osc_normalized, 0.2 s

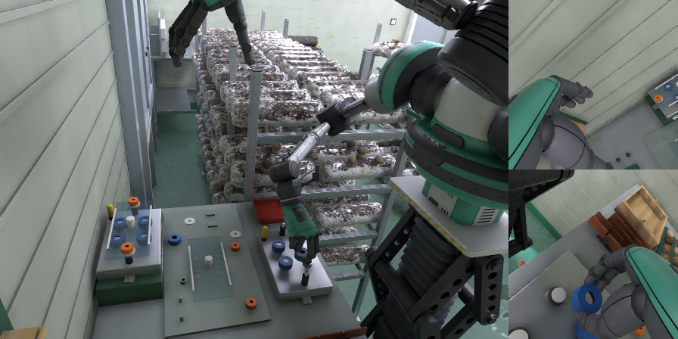R 287 -115 89, 1 2 -100, -26 96 1, 31, tips 15 24 124, 24 70 125, 6 69 125, -10 42 56, -22 42 51. L 533 -50 605, 0 0 -100, -100 0 0, 96, tips 15 12 123, 21 -106 124, 4 -106 125, -13 -107 122, -28 -104 102. Base. Camera 603 526 720, -22 -85 -48, -97 22 6

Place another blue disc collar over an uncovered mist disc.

[-0.113, -0.038, -0.043, 0.003, -0.004, 0.113, 0.67, 0.000, 0.000, 0.000, 0.000, 0.000, 0.000, 0.000, 0.000, 0.000, 0.000, 0.000, 0.000, 0.000, 0.000, 0.000, 0.000, 0.000, 0.000, 0.000, 0.000, 0.000, -1.00, 0.000, 0.000, 0.000, 0.000, 0.000, 0.000, 0.000, 0.000, 0.000, 0.000, 0.000, 0.000, 0.000, 0.000, 0.000, 0.000, 0.000, 0.000]
